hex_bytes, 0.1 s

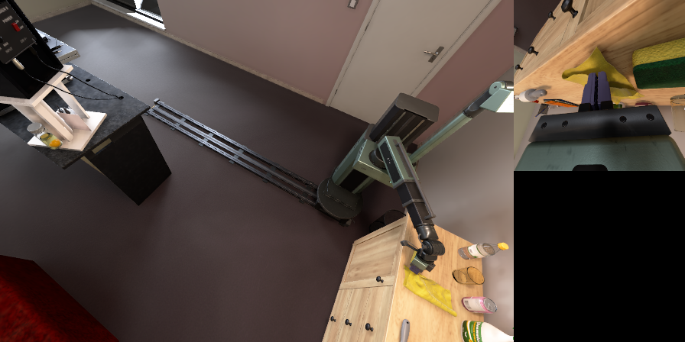R 908 1090 123, 4 91 -41, 84 19 51, 2. Base. Camera 1937, 7 84 53, 100 -8 0

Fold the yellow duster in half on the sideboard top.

81580381E7B286D76DFFF800800800
